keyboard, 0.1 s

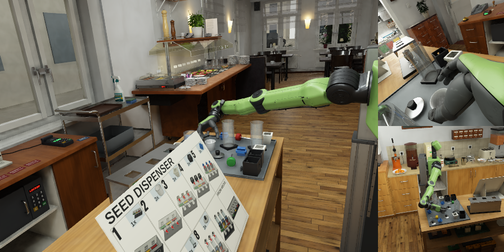R 63 454 1210, 16 54 -83, -98 1 -18, 61, tips 15 9 124, 24 85 125, 7 85 125, -10 40 65. Base. Camera 519, -2 30 95, 100 8 0

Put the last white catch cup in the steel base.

> f8 e1 x1
